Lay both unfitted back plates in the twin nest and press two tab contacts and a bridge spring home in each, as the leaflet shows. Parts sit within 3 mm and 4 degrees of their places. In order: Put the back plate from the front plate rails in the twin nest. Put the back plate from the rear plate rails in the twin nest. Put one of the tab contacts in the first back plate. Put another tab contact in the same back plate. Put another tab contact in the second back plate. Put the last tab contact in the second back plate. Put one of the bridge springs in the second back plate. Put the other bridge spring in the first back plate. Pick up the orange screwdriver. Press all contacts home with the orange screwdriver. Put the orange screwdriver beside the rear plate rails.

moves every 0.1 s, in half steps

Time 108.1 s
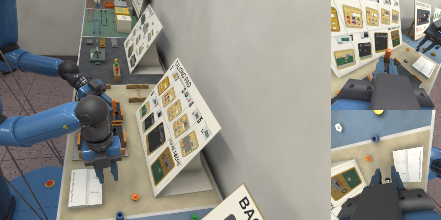C535 R478650370516599497403515481029e397624384 L471637435579532448445500417013e353621499

hold
hold
L502506499
L504496499
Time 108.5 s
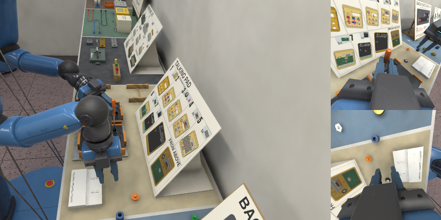C535 R478650370515599497403515481029e397624384 L472637434579532448445501417013e353621499

L503488497
L502482499
L497486520
L493494550
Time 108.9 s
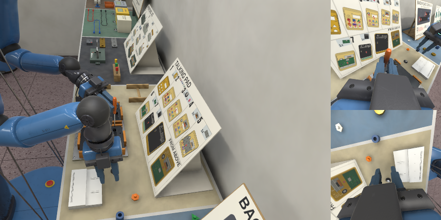C535 R479650370515599497403515481029e398624384 L472635435578534448445501417013e353621498

L492500574
L494500584
L494500579
L494500567
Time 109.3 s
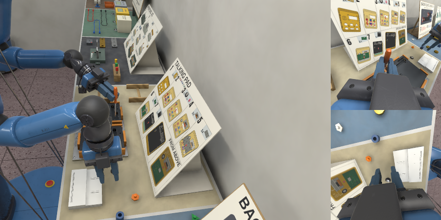C535 R478650370515599497403515481029e397624384 L470635453578534448445500417013e345619492

L496504545
L498508522
L499506509
hold
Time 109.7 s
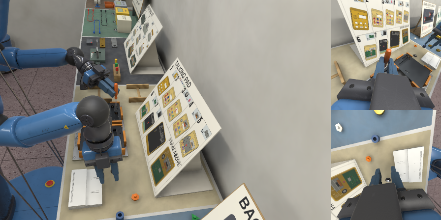C535 R478650370515599497403515481029e397624384 L470636459578534448445501417013e344619488

hold
hold
L501504502
L501506504
L501504504
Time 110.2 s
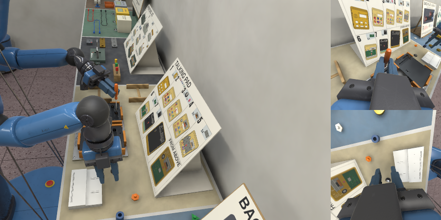C535 R478650370515599497403515481029e398624384 L470636460578534448445501417013e344619488

L500502504
L498500507
L498500505
hold
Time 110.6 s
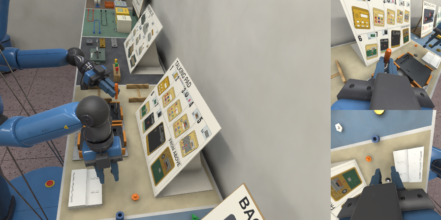C535 R478650370515599497403515481029e397624384 L470637461578534448445500417013e344619487

L499500503
hold
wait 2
L499502503
L499512503
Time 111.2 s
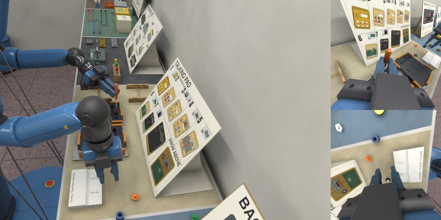C535 R478650370515599498403515481029e398624384 L470637461578534448445500417013e344619487

L497520503
L495520504
hold
L501518502504500505500
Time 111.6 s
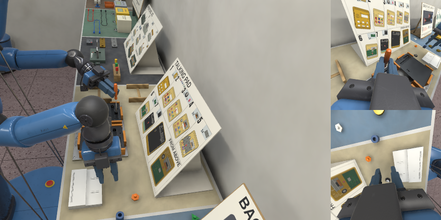C535 R478650370516599498403515481029e397624384 L469637461579531448445500417013e343619487

hold
hold
L502508499
L503496497
